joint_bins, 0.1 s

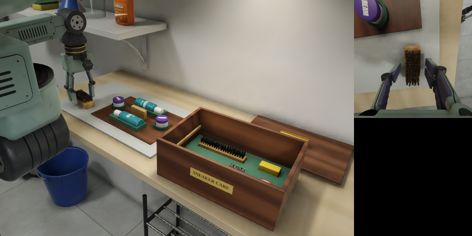R joints -98 97 83 102 81 95 93, 574 360 41, 0 0 -100, -99 15 0, 58. Torso joints 599. Base. Camera 72 -437 462, 69 53 -49, 62 -79 3

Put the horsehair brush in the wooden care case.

128 128 128 128 128 128 128 38 128 128 128 128
